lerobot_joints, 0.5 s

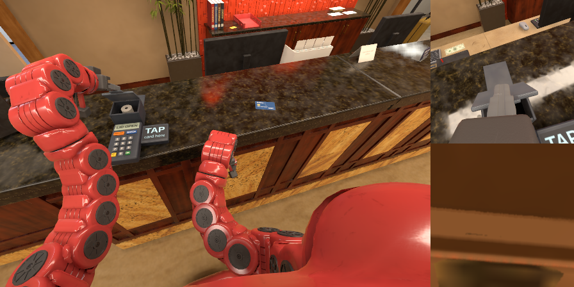R joints 19 8 -34 26 -75 -39 -33, 526 -170 987, 0 0 -100, 0 -100 0, 80. L joints 36 23 -31 21 -17 -37 -18, 774 143 1337, 72 -24 -66, -32 -95 0, 0. Torso joints 838. Camera 158 -22 1700, 61 -19 -77, -29 -96 0
{"right_j1.pos": 18.6, "right_j2.pos": 8.0, "right_j3.pos": -34.2, "right_j4.pos": 25.9, "right_j5.pos": -74.8, "right_j6.pos": -39.4, "right_j7.pos": -32.9, "right_grip.pos": 100, "left_j1.pos": 36.3, "left_j2.pos": 22.6, "left_j3.pos": -30.8, "left_j4.pos": 20.8, "left_j5.pos": -17.4, "left_j6.pos": -36.6, "left_j7.pos": -18.1, "left_grip.pos": 0, "t1.pos": 838.4}

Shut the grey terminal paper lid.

{"right_j1.pos": 18.6, "right_j2.pos": 8.0, "right_j3.pos": -34.2, "right_j4.pos": 25.9, "right_j5.pos": -74.7, "right_j6.pos": -39.4, "right_j7.pos": -32.9, "right_grip.pos": 100, "left_j1.pos": 24.6, "left_j2.pos": 18.0, "left_j3.pos": -29.5, "left_j4.pos": 26.3, "left_j5.pos": -31.4, "left_j6.pos": -39.2, "left_j7.pos": -32.2, "left_grip.pos": 0, "t1.pos": 838.9}
